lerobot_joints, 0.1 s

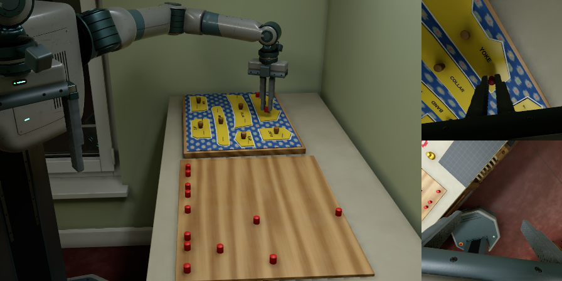R joints 110 60 -80 127 -65 105 -87, 433 -302 331, 0 0 -100, -38 -93 0, 128. L joints 113 102 -119 89 85 -84 87, 342 764 63, 0 0 -100, 99 14 0, 14. Torso joints 647. Base. Camera 982 -707 677, -46 78 -42, 86 50 -2
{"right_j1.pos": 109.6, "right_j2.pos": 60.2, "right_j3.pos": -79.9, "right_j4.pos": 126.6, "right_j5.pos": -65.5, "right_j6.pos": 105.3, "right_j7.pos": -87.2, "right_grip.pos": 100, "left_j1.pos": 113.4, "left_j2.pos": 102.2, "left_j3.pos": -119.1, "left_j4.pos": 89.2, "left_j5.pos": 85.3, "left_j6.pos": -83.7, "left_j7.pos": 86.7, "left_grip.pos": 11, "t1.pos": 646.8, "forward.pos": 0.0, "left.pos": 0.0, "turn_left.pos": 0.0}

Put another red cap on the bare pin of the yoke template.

{"right_j1.pos": 109.6, "right_j2.pos": 60.2, "right_j3.pos": -79.9, "right_j4.pos": 126.6, "right_j5.pos": -65.5, "right_j6.pos": 105.3, "right_j7.pos": -87.2, "right_grip.pos": 100, "left_j1.pos": 114.3, "left_j2.pos": 102.2, "left_j3.pos": -121.3, "left_j4.pos": 88.9, "left_j5.pos": 85.2, "left_j6.pos": -82.3, "left_j7.pos": 86.6, "left_grip.pos": 0, "t1.pos": 646.9, "forward.pos": 0.0, "left.pos": -0.1, "turn_left.pos": 0.0}
